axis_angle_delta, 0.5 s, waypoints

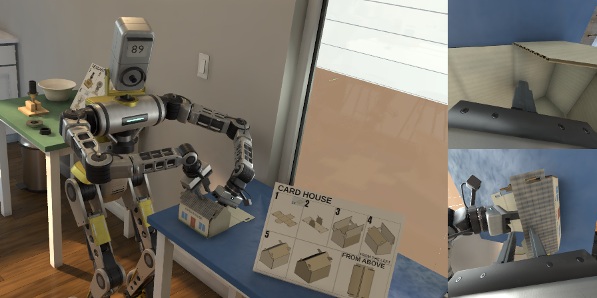R 434 88 912, -2 50 -87, 4 -87 -50, 28. L 445 136 798, -18 -51 -84, -12 -84 53, 0. Base. Camera 1525 -984 1747, -63 67 -39, 69 72 11

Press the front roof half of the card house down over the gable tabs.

right position: 0.1 -0.8 -0.1; rotation: 1.00 0.02 0.06 2.1; gripper: 2.8
left position: -0.1 0.3 1.1; rotation: -0.42 0.83 -0.37 0.5
base: 0.0 0.0 0.0
